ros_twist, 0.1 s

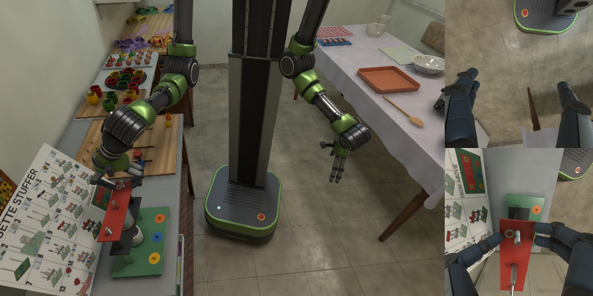R 590 -292 211, 0 0 -100, -47 88 0, 45, tips 0 -33 129, 12 30 131, -12 30 131. L 171 390 24, 0 0 -100, -100 0 0, 126, tips 0 75 145, 12 -74 147, -12 -74 147. Base. Camera 941 119 809, -69 -19 -70, -25 97 -2

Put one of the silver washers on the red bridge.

right_twist: {linear: {x: 0.000, y: 0.000, z: 0.000}, angular: {x: 0.00, y: 0.00, z: 0.00}}
right_gripper: {position: 0.044}
right_thumb: {thumb_x: 0.000, thumb_y: 0.000, thumb_z: 0.000}
right_index: {index_x: 0.000, index_y: 0.000, index_z: 0.000}
right_middle: {middle_x: 0.000, middle_y: 0.000, middle_z: 0.000}
left_twist: {linear: {x: 0.000, y: 0.000, z: 0.000}, angular: {x: 0.00, y: 0.00, z: 0.00}}
left_gripper: {position: 0.126}
left_thumb: {thumb_x: 0.000, thumb_y: 0.000, thumb_z: 0.000}
left_index: {index_x: 0.000, index_y: 0.000, index_z: 0.000}
left_middle: {middle_x: 0.000, middle_y: 0.000, middle_z: 0.000}
cmd_vel: {linear: {x: 0.000, y: 0.000}, angular: {z: 0.00}}
